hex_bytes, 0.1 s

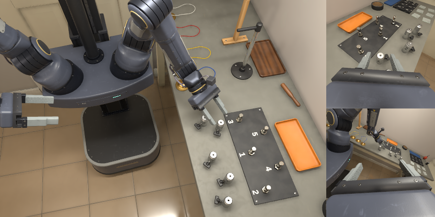R -321 653 366, 87 43 23, 42 -43 -79, 110. L 190 898 469, 57 57 -59, -72 0 -69, 56. Camera 976, -1 87 49, 100 2 0

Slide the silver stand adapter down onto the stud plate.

8008008008008008000007F27FA8378008008007D7
